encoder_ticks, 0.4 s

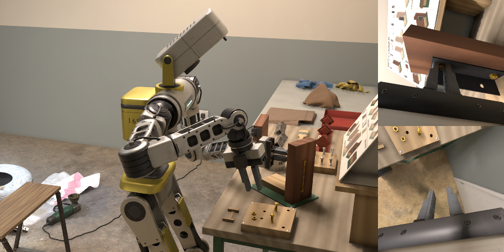R joints 69 85 -53 123 87 -91 141, 385 -360 1053, 30 -1 -95, 93 -23 30, 24. L joints 1 11 -34 119 -37 -32 -48, 487 42 985, 96 -28 1, 1 1 -100, 12. Torso joints 426. Base. Camera 477 -1584 1667, -21 92 -33, 97 22 0
2837,3017,1444,3453,3033,1016,3649,24,2064,2175,1656,3402,1630,1685,1502,12,426,0,0,2048

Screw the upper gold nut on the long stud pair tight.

2837,3017,1444,3452,3032,1016,3649,24,2007,2125,1728,3322,1289,1925,1496,7,426,0,0,2048
